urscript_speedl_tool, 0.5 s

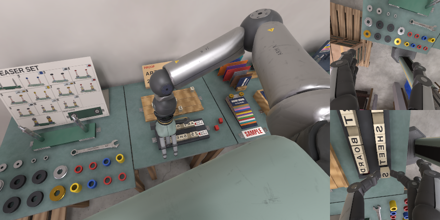R 4 621 268, 2 100 -7, 23 -8 -97, 17, tips 0 -17 145, 23 78 145, 0 17 146, -23 78 145. L -523 333 25, 0 100 0, 92 0 39, 126, tips 0 76 145, 23 -74 147, 0 -74 147, -23 -74 147. Base. Head -23 56. Camera 1509, 0 83 56, 100 0 0

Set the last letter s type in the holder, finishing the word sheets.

speedl(in_tool([0.001, -0.010, 0.046, 0.00, 0.00, -0.02]), a=5) # right
rq_move(251) # right
set_thumb([0.000, 0.000, 0.000]) # right
set_index([0.000, 0.000, 0.000]) # right
set_middle([0.000, 0.000, 0.000]) # right
set_ring([0.000, 0.000, 0.000]) # right
speedl(in_tool([0.000, 0.000, 0.000, 0.00, 0.00, 0.00]), a=5) # left
rq_move(0) # left
set_thumb([0.000, 0.000, 0.000]) # left
set_index([0.000, 0.000, 0.000]) # left
set_middle([0.000, 0.000, 0.000]) # left
set_ring([0.000, 0.000, 0.000]) # left
set_base([0.000, 0.000, 0.000])
set_head([0.00, 0.00])
